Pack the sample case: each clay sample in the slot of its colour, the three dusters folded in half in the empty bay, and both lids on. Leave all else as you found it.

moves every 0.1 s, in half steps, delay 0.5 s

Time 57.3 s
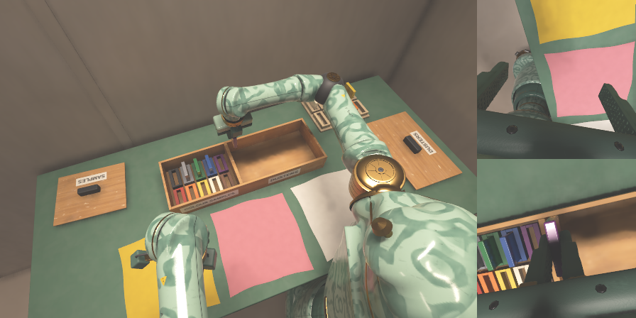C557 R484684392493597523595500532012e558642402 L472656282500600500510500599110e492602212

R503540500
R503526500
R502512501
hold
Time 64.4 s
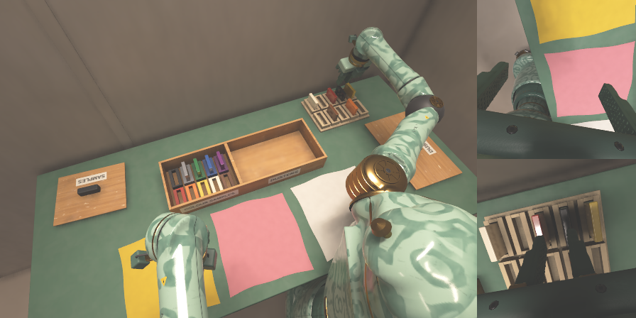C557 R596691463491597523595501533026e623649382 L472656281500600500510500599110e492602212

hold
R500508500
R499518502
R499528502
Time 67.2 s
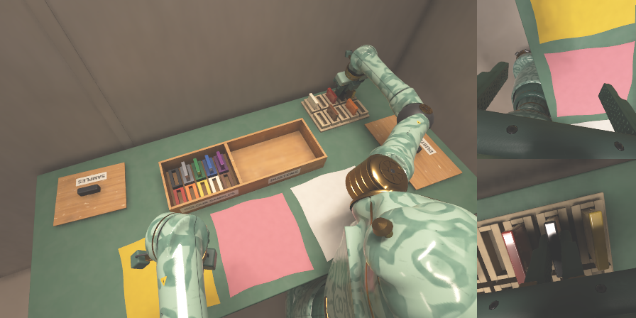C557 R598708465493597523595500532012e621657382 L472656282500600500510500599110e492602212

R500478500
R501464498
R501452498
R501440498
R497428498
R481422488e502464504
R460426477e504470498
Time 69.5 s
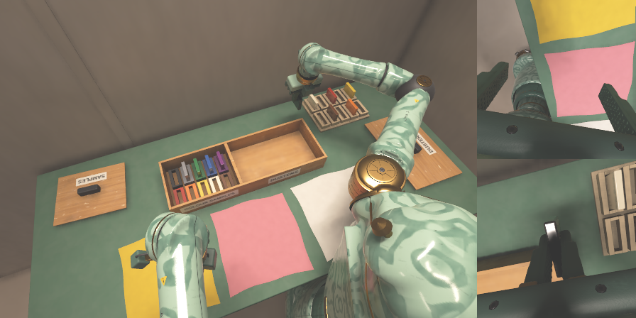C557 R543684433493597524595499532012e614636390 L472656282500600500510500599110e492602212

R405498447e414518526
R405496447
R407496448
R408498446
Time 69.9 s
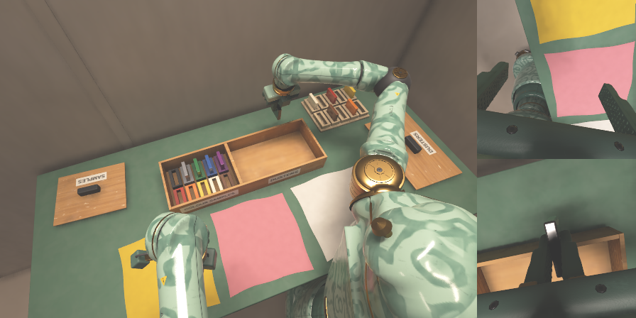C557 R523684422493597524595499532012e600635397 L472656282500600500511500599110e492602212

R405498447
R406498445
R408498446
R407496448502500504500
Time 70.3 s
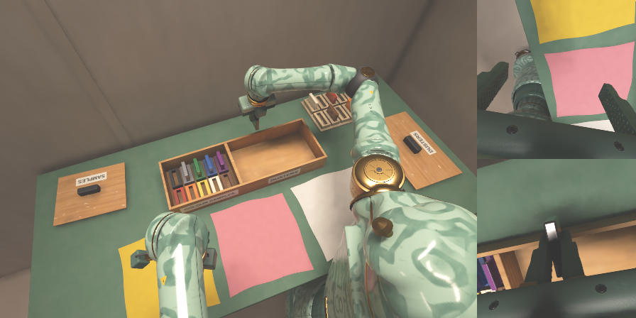C557 R503684411493597523595499532012e581638402 L472656282500600500510500599110e492601212

R407496448
R408498446502498501500
R408498446
R405498447
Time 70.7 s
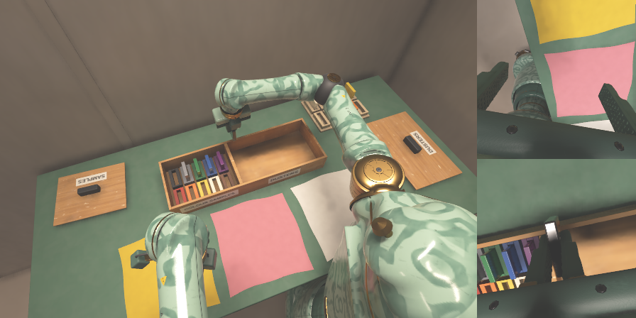C557 R483684399493597523595499532012e559643402 L472656282500600500510500599110e492602212

R405496447
R407498448
R413508450
R421520456
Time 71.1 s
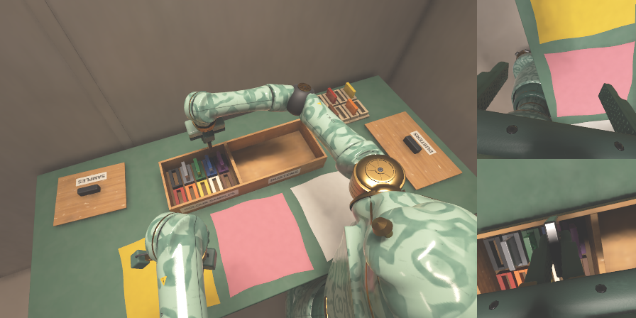C557 R463684388493597523595499532012e538645395 L472656282500600500510500599110e492602212

R445542469
R474560485
R491562498
R499552504
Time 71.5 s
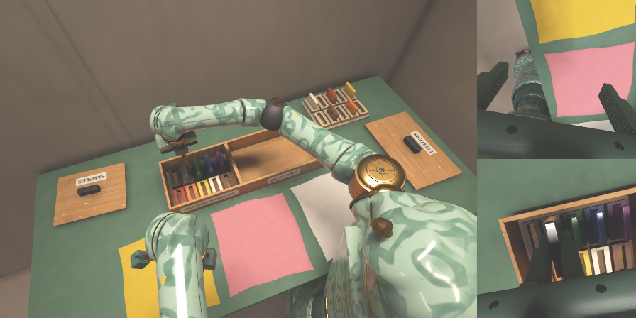C557 R443684377493597523595499532012e518645382 L471656281500600500510500599110e492602212

R502538501
R502524501
R502512501
hold
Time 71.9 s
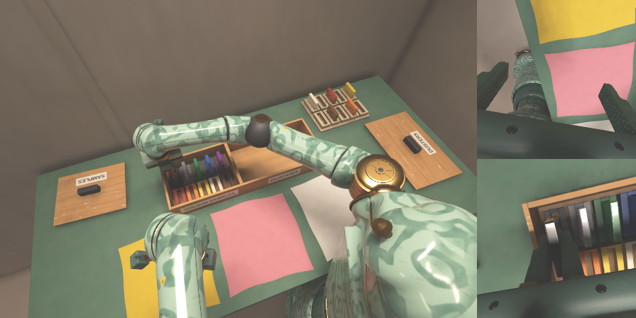C557 R433694370493597523595499532012e508649370 L471656281500600500511500599110e492602212

hold
hold
R503502500
R502506497500502500500
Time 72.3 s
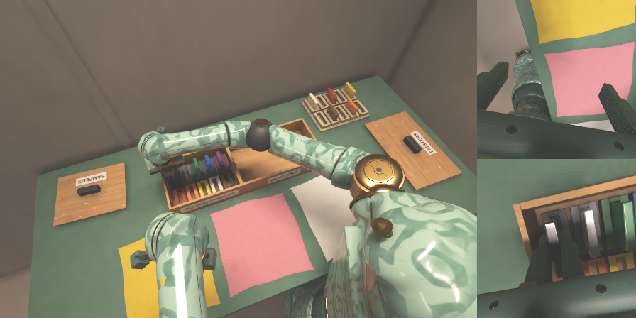C557 R433702371492597524595500533012e508653369 L471656281500600500510500599110e492602212

R501508498
R501508498
R501512498
R501514498
R501514498
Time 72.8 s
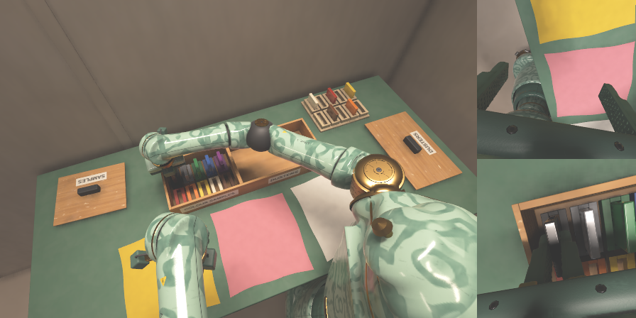C557 R433703371492597524595500532012e509654370 L471656281500600500510500599110e492602212

R501514498
R502512501
R502510501
hold
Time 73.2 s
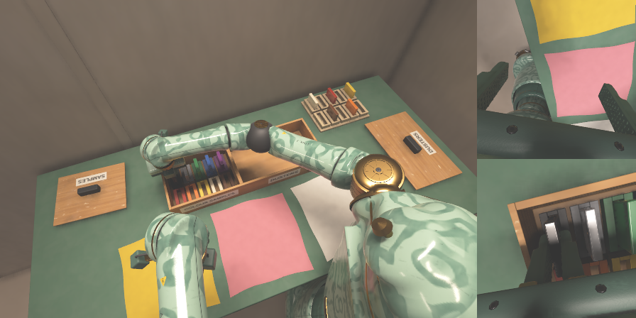C557 R433705371492597524595500532012e509655369 L472656281500600500510500599110e492602212

R501500498
hold
hold
R501498498500500500507
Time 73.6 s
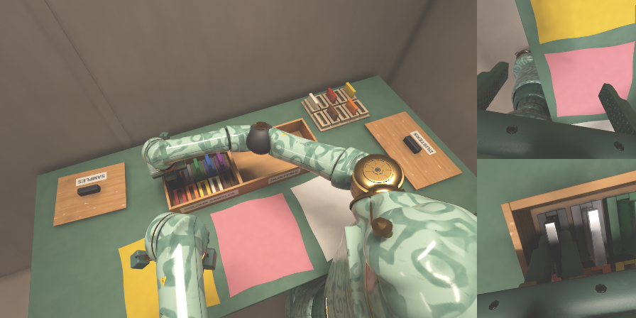C557 R433708371492597524595500532012e509656369 L471656281500600500510500599110e492602212

hold
hold
hold
hold
hold
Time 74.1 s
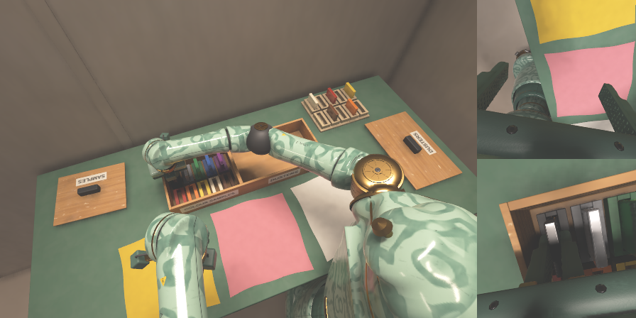C557 R433709371492597524595500532012e509657369 L471656281500600500510500599110e492602212

R502486501
R502470501
R500452500
R502440501
R511428506
R526424515
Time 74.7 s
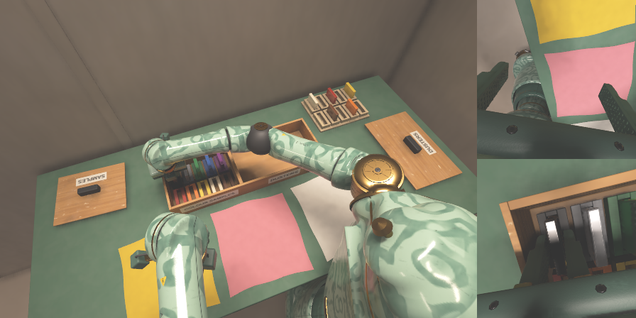C557 R433709371493597524595500532019e509657369 L471656281500600500510500599110e492602212

R556448529
R582480544500500500500
R597498554
R599500554498500499507
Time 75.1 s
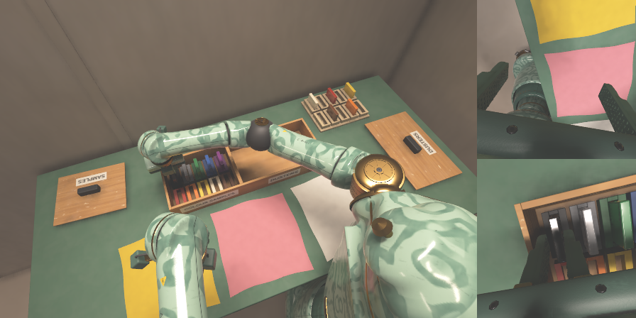C557 R433698371492597524595500532019e508653370 L471656281500600500510500599110e492602212

R599500551
R599502551
R599502554
R599502554
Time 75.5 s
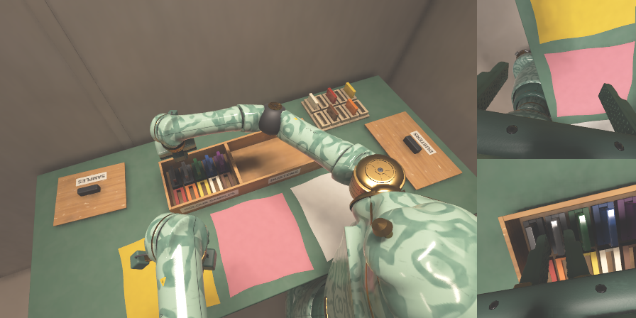C557 R446689378491597524595501532019e517649380 L471656281500600500511500599110e492602212

R598500553
R599500551
R599500551
R599502554
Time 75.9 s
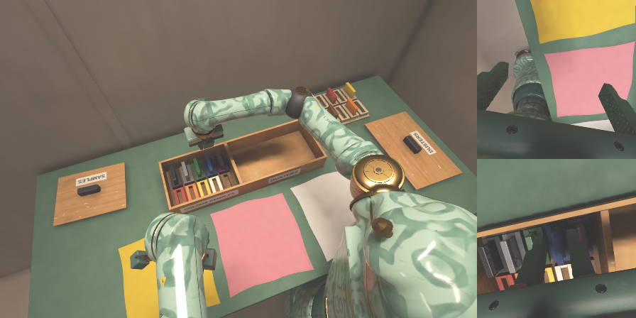C557 R466689389491597524595501532026e537648394 L471656281500600500510500599110e492602212

R599502554
R599500551
R597498550e599470484
R596498552e591474478
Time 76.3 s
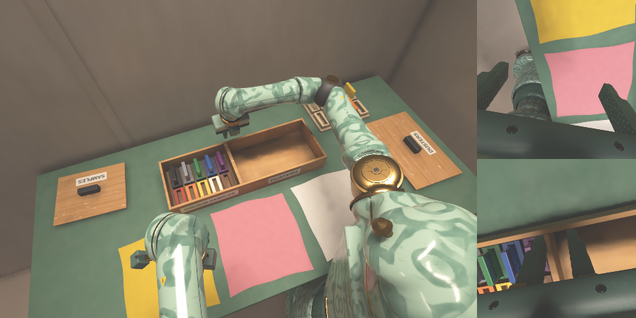C557 R486689400491597524595501532026e559645401 L472656281500600500510500599110e492602212

R596500552498500499500e588480473
R598500553e583484469
R596500552e578490466
R596500552e571494465
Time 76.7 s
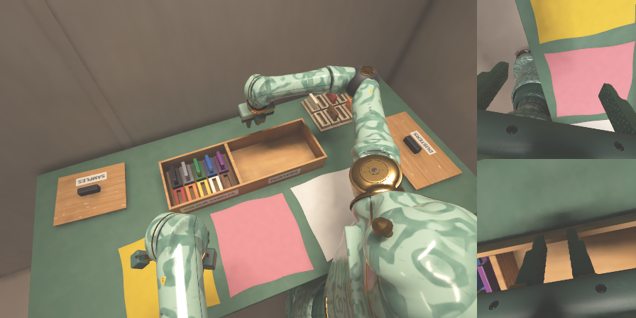C557 R507689412491597524595501532026e581637402 L472656282500600500510500599110e492602212

R596500552e565498463
R596498552e559502464
R597500550e551508465
R596500552e544512468
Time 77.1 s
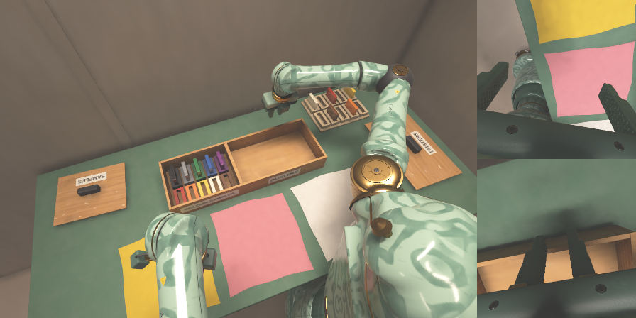C557 R527689423491597524595501533026e600633396 L472656282500600500510500599110e492602212

R596500552e536512472
R596498552e531514475
R596498552e526518479
R595500550498500499500e519518484
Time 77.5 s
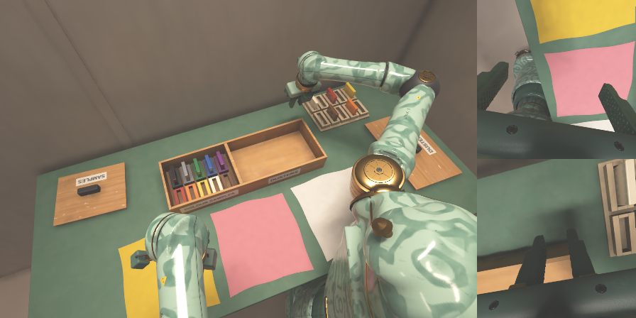C557 R547689434491597524595501533026e615632389 L472656281500600500510500599110e492602212

R595500550e513518490
R596500552e506518495
R596500552e501516498
R593498552e494514505
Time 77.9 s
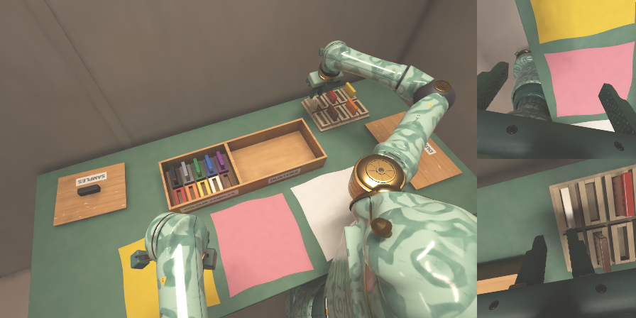C557 R567689446491597524595501533026e623635382 L472656281500600500510500599110e492602212

R587498547e488514513
R575502543
R555516533
R536528522
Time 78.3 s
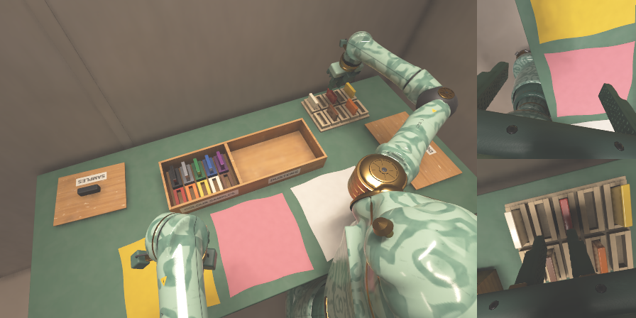C557 R588690457491597523594501533026e626639380 L472656281500600500510500599110e492602212

R517528510
R505522504
R500512500
hold
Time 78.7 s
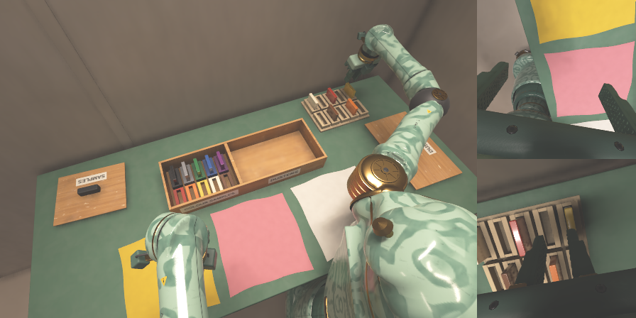C557 R605690466491597523595501533026e624642382 L472656282500600500510500599110e492602212

hold
hold
hold
R500498500
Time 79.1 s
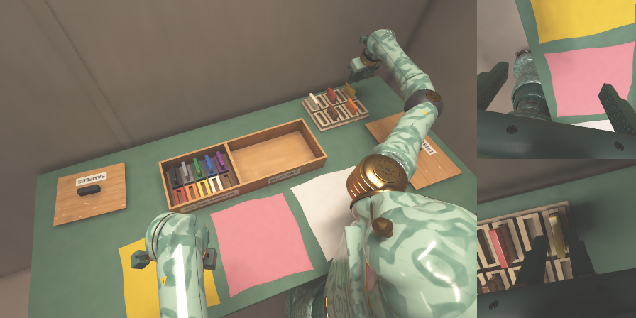C557 R608696468492597523595500532026e622645384 L472656281500600500510500599110e492602212

hold
R499498502
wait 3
R501508498
R501520498
R500528500
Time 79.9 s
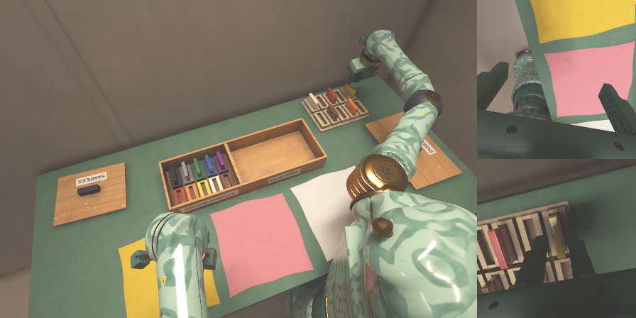C557 R608696468492597523595500532026e622645384 L472656281500600500510500599110e492602212

R500532500
R498534499
R500534497
R501528498
R503518500
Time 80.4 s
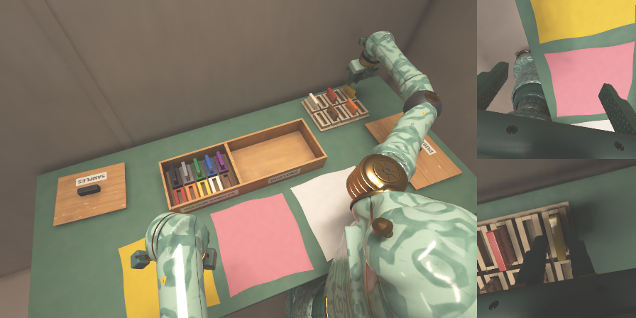C557 R608698468492597524595500532026e622646384 L472656281500600500510500599110e492602212

R500508500
hold
hold
R501500498
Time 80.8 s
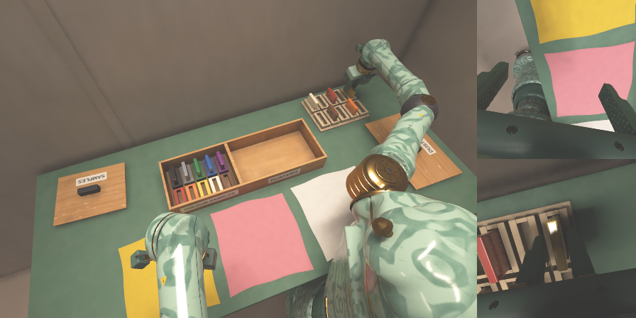C557 R608705468492597523595500532026e621650384 L472656282500600500510500599110e492602212

hold
hold
hold
hold
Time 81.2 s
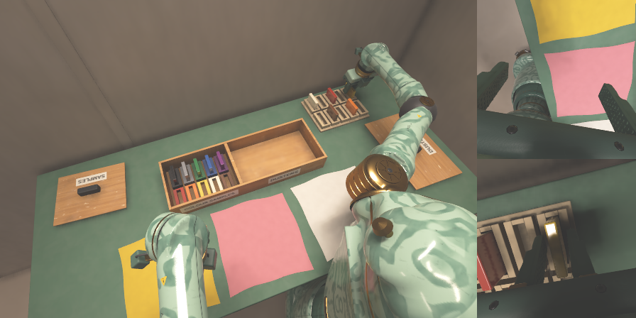C557 R608708468492597524595500532026e621651384 L472656281500600500510500599110e492602212

hold
R501500498500500500497
hold
R501500498500500500497
hold
R502498501500500500497
hold
R500498500500500500497
hold
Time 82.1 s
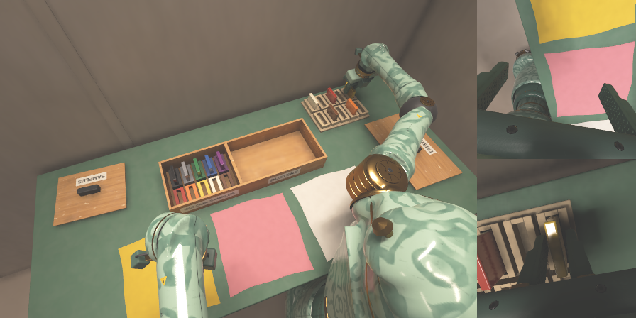C557 R608708468492597523595500532023e621651384 L472656282500600500510500599110e492602212

R501500498500500500497
hold
R501500498500500500497
hold
